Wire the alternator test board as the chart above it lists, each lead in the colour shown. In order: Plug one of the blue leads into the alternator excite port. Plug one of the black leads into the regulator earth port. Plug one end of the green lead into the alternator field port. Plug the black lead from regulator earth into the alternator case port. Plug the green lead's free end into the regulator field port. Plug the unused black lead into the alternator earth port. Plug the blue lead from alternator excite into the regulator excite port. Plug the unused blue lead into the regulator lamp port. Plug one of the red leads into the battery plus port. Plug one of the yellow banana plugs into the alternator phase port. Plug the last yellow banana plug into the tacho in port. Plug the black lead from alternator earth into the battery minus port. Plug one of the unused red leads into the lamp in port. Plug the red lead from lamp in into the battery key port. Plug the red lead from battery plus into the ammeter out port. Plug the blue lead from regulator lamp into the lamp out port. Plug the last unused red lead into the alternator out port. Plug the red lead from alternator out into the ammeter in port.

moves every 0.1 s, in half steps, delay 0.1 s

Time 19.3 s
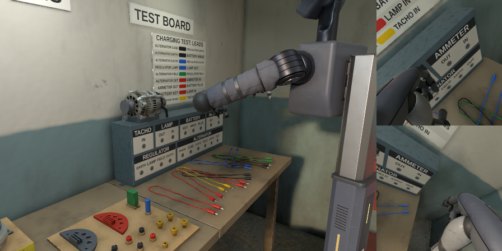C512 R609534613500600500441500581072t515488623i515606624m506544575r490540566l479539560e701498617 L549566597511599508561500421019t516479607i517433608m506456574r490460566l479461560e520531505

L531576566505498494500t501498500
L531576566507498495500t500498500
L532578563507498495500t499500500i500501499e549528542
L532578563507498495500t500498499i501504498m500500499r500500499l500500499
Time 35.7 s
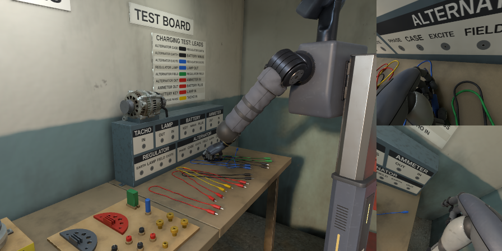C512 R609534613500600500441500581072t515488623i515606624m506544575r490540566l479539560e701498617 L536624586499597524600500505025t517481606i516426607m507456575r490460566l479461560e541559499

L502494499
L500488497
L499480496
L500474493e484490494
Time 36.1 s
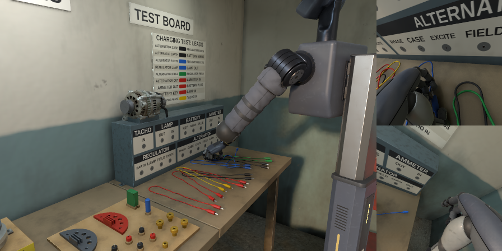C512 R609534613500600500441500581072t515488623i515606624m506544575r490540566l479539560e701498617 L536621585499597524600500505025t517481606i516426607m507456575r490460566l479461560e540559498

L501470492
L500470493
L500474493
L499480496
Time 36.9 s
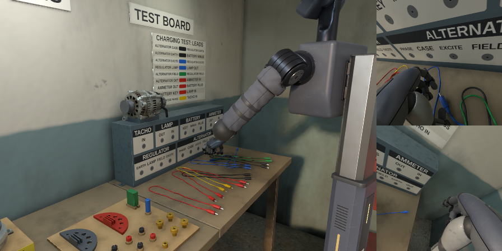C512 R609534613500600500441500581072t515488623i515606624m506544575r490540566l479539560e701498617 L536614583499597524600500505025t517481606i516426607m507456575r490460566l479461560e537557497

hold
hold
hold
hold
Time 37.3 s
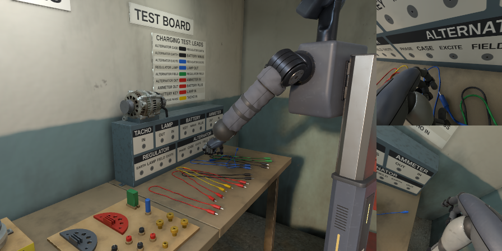C512 R609534613500600500441500581072t515488623i515606624m506544575r490540566l479539560e701498617 L536614583499597524600500505025t517481606i516426607m507456575r490460566l479461560e537557497

hold
L499492496500504500500t500492500i501508500
L496480491500510500500t500493500i500503499m500500499
L492464481500518500500t501489497i502510496m500500497r500499498l500500498
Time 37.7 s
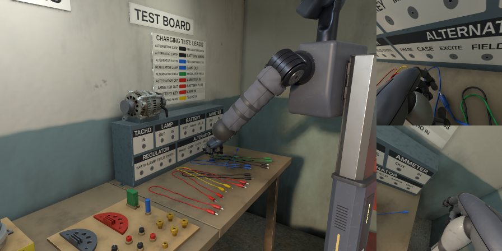C512 R609534614500600500441500581072t515488623i515606624m506544575r490540566l479539560e701498617 L536612582499597524600500502017t517475606i517431607m507456575r490460566l479461560e536556495

L489448471500526500500t500499500i500504500m500501500r499500500l500499500
L484438455500530500500t500501501i500503502r500500501l500500501e443462440
L480432443498532501500t500502501i500501502r500500501l500500501
L478432433497534500500t500498501
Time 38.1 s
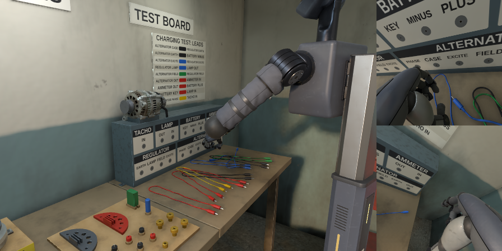C512 R609534613500600500441500581072t515488623i515606624m506544575r490540566l479539560e701498617 L533600573504597523598501481012t517473606i517435608m507457574r490460566l479461560e524549482

L477436428499534498500t501495498i501506498m500499499r500500499l500500499
L476442427500534500500t502485494i503514493m500500497r500500497l500500497
L475446425498534501500t500498499i500502499m499500500r499500500l501500500
L473446423497534500500t500503502i499494503m500500501r500500501l500500501
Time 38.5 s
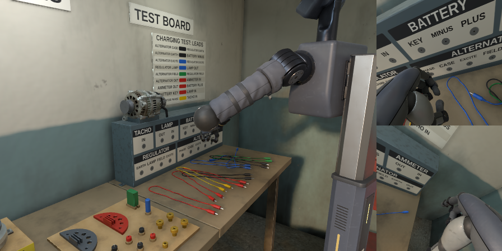C512 R609534613500600500441500581072t515488623i515606624m506544575r490540566l479539560e701498617 L528587558509597521590501457000t518463603i520445603m506457573r490460564l479461558e515535462

L472448422499534498500
L474450421500534500500i499496502
L474450421498534501500
L474448421498534501500
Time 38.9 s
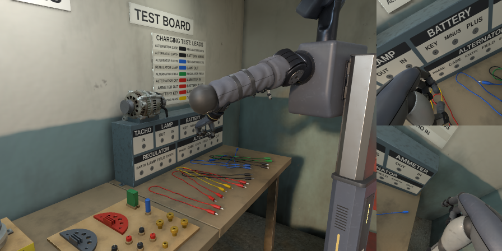C512 R609534613500600500441500581072t515488623i515606624m506544575r490540566l479539560e701498617 L522576540514598517576500436008t518469606i518436608m507457574r490460566l478461559e513514439

L472448425500532500500
L476454434500528500500
L481460445500522500500
L486472463500514500500
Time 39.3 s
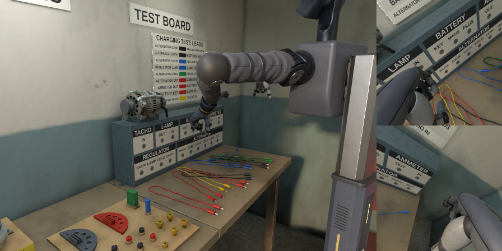C512 R609534613500600500441500581072t515488623i515606624m506544575r490540566l479539560e701498617 L517566526516598513562501421008t518469606i518436608m507457574r490460566l478461559e519492424

L492482479500508500500
hold
L499498498
hold
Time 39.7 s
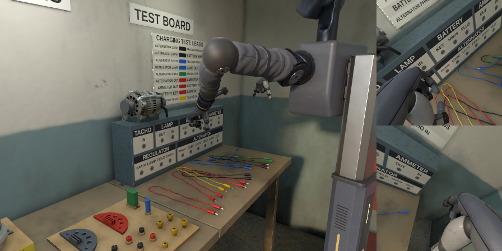C512 R609534613500600500441500581072t515488623i515606624m506544575r490540566l479539560e701498617 L516564523517598513559501419008t518469606i518436608m507457574r490460566l478461559e521488422

hold
B500500501
B500500510
B500500526
R497500500 L499500498 B500500545
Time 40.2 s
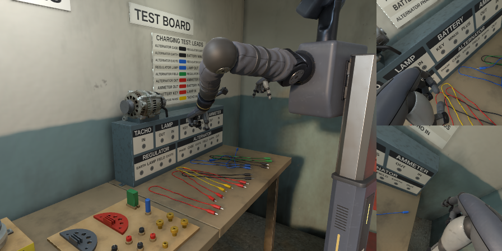C512 R607534613500600500440500580072t515488623i515606624m506544575r490540566l479539560e697498619 L516564521516598513560500420008t518469606i518436608m507457574r490460566l478461559e523488418

B500500558
L498502494 B500500564
R498498497 L499500496 B500500562
B500500555
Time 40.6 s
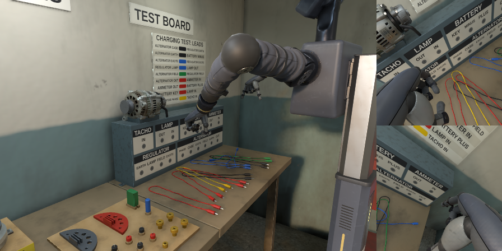C512 R586534605500600500427500569072t515488623i515606624m506544575r490540566l479539560e673498626 L512564498514598516573500432008t518469606i518436608m507457574r490460566l478461559e538488397

B500500542
R504500502 B500500524
L501500504
R503502505
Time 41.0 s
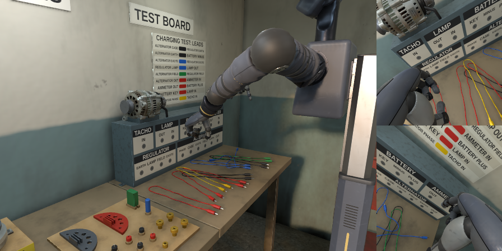C512 R574534598500600500420500560072t515488623i515606624m506544575r490540566l479539560e661498629 L512564484512598517580501440008t518469606i518436608m507457574r490460566l478461559e547488389

R502502503
hold
hold
hold
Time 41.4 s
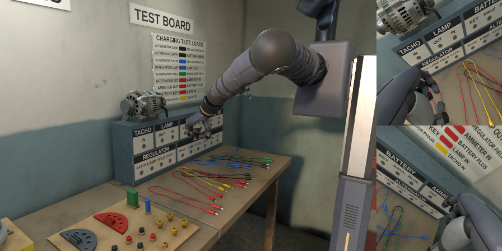C512 R575534599500600500421500561072t515488623i515606624m506544575r490540566l479539560e662498628 L512564485512598517580501440008t518469606i518436608m507457574r490460566l478461559e546488389

hold
hold
R497508500498502501500t500503501i500497501 L506504505500504500500t500502500i500499500
R493518497498506501500t500511502i500489502 L512510511500510500500
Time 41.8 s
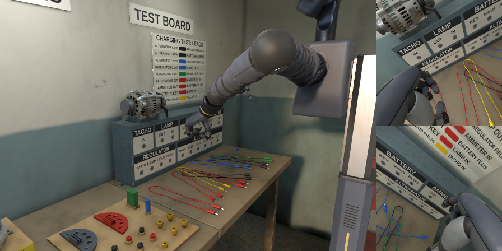C512 R575534599500600500421500561072t515488623i515605624m506544575r490540566l479539560e662498628 L512564485512598517579501439008t518469606i518436608m507457574r490460566l478461559e546488390

R485532493497510502500t500511501i500489501 L523520523502520499500i500499500
R477548492493514505500t500511500i500487497 L534528535502530499500
R468566488493518507500t500509496i500489491 L546536546502538499500
R464578486493522507500t500510491i501487483 L557540553500542497500
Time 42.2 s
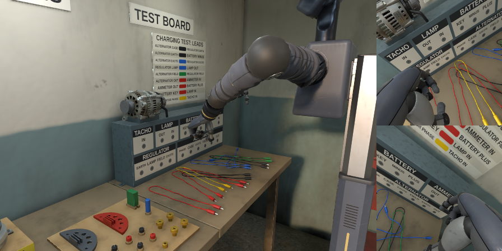C512 R571543597497600496426500567050t515502624i515589624m506544575r490540566l479539560e657504628 L518568491516598515568501426010t518471606i518435608m507457574r490460566l478461559e542495392

R461582486493522507500t501512483i501489486 L563544559500542497500
R460584484493522507500t501509486i501490492e456546486 L562544561502542499500
R460586481494520509500t501511491i501490498e456546482 L564546560502542499500
R460586481494520509500t500510497i501489500 L564546560500542497500
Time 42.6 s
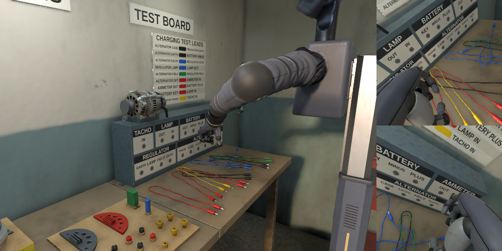C512 R562561594491599492438501578028t517516608i517573608m506544575r490540566l479539560e647514625 L532578503521597510541501409010t518471606i518435608m507457574r490460566l478461559e535511401

R461586483494522509500t501511499i501495500 L564546560500542497500
R461586486496522508500t500508500i500496500 L563548559500542497500
R461584486497522509500i500499500 L562550557502542499500
R463584485495522511500t499500498i501491497m500500498r500501499l500500499e466552465 L563550556500542500500
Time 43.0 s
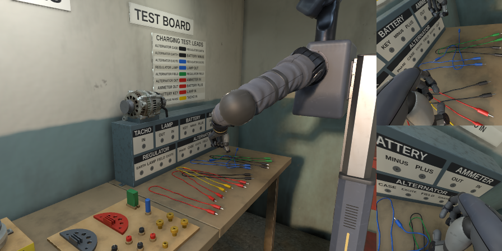C512 R553579590484598490451501587012t517528607i517565608m506544575r490540566l479539560e639527618 L546588516525597503511500401010t518471606i518435608m507457574r490460566l478461559e531527414

R464586484495520511500t500498500i500499500m500499500r500501500e466550462 L562554554499542498500
R464586486497520509500t501501499i501497499e467550460 L561556553500542497500e488552584
R466588487497522509500t502512496i502491496m500500498r500500498l500501498e469552456 L559560549500542497500
R468582488497522509500t500501500i500499500m500501500r500499500l501500500e472550453 L554562543499540498500
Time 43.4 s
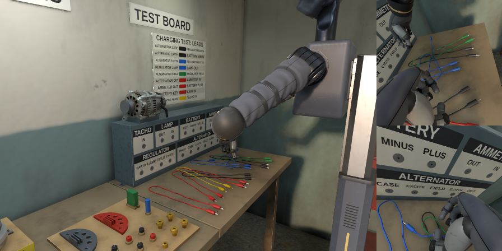C512 R545598587475596490465500594008t517529606i518561607m506543574r490541566l478539559e632538610 L559600527526596495479500402010t518471606i518435608m507457574r490460566l478461559e528539432

R473572489499516508500t500499501i499505502r500500501e477542457 L544558532500534500500
R480558492500512507500l500500501e482532464 L534550520500526500500
R488540494499508506500i499504501 L521536510500514500500
R494524495t500499501 L512522504500506500500
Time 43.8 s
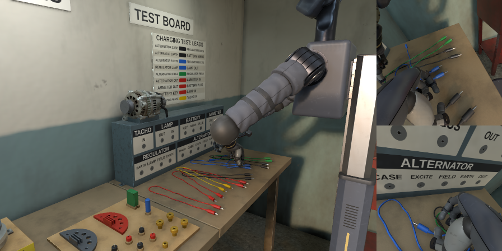C512 R539612585469595492476500597008t518531606i518563608m506544574r490540566l479539559e628545602 L568612533525596488457500410010t518471606i518435608m507457574r490460566l478461559e530545443

R497510500 L506510501
hold
hold
hold
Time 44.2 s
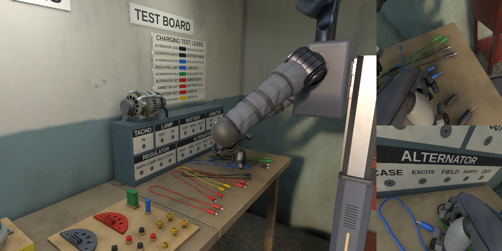C512 R539614585468594492477500597009t518530607i518564608m506544574r490540566l478539559e628546601 L569614533525596488456500410010t518471606i518435608m507457574r490460566l478461559e530546444

R497510500 L503512498
R493524497 L508526497
R492534496 L512534496502502499500
R492534499 L512536496
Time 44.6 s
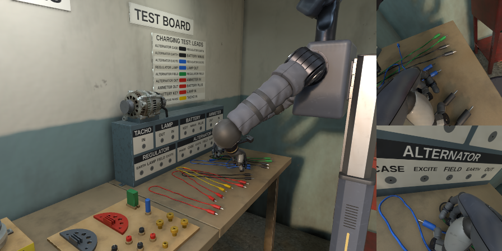C512 R538619584468595492477500597009t518530607i518564608m506544574r490540566l478539559e627548599 L570619533525596488456500410010t518471606i518435608m507457574r490460566l478461559e532548444

R492532499 L511534495500500500500
R493526497 L509528496
R493518497 L508520497
R494512499e490498492 L503512498
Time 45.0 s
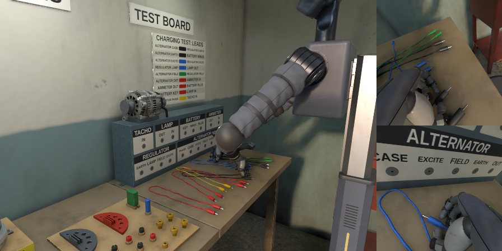C512 R536624584468594492477500597009t517531606i518564607m506544574r490540566l478539559e625550595 L572624532525596488456500410010t518471606i518436607m507457574r490460566l478461559e534551445

R498510501502500499500 L502512499t499500501
R498510501
Ri500500501 Li499499501
Lt499501502
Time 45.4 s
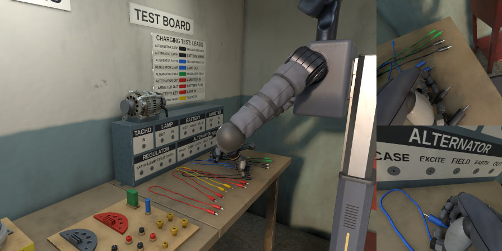C512 R536624584468595493477500597008t517531605i518564607m506544574r490540566l478539559e624549595 L572624532525596488456500410009t518471605i518436607m507457574r490460566l478461559e534550445

Rt500503501i500496501 L500510497t499497502i500503501
R498506501t500504501 L500506497t499496501i500504501
R498502501i500495500 L500504497t500496501
Rt500503500i501495500 L500504500i500505500
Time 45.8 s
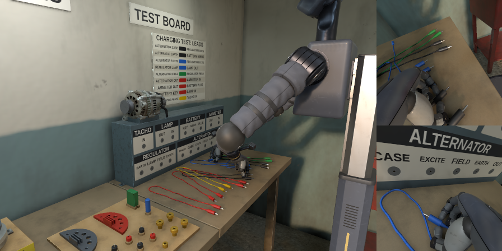C512 R536624584469595493477500597004t517533606i518560608m506544574r490540566l478539559e624549595 L572624532525596488456500410005t517468606i518439608m507457574r490460566l478461559e534550445

R500502503i501495500 Lt500497500i501505500
Rt501503498i501495497 Lt500498499i501504498
Rt502515491i503485490m500500497r500500497l501500498 L499504498t502487493i503513492m500500498r500500498l501500498
Rt503525484i505477483 Lt503477486i505520485m500500497r500500497
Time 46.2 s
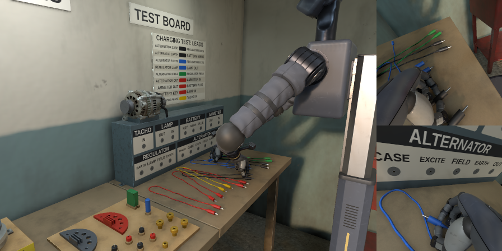C512 R536624584469595493477500597001t518534605i519557607m506544573r490541565l479539559e624549595 L572624532525596488456500410001t518466605i520443607m507456573r490460565l478461559e534551445

Rt502522487i504481487m500500497r500500497l501500497 Lt503476485i503521484m500500497r500500497l501499497
R500494500t502517491i503484490m500500497r500500497 L500494500t503479488i502520486m500500497r500500497
R500486500t502513494i502488493m500500497r500500497l501500498 L500486500t504483492i503517491m500500497r500500497l501500498
R500478500i502488493m500500497r500500497l500500498 L498478501t503488494i502513493m500500497r500500497l500500498
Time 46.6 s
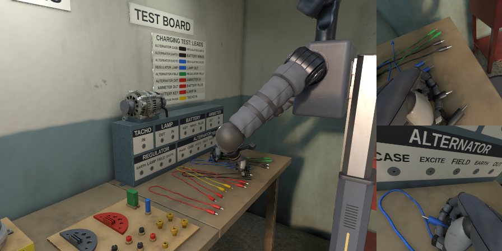C512 R536623584469595493477500597000t517535606i520556607m507544569r490540561l479539556e624549596 L572623532525596488456500410000t516464605i519443607m507456569r490460561l479460556e534550444

R501476502m500500497r500500497l500500498 L500474500t504490495i502511494m500500497r500500497l500500498
R500474500 L500474500m500500497l500500498
R500474500m500500497r500501497l500501498 L503474500i501512493m500500497r500499497l500499498
R500484500 L500484500
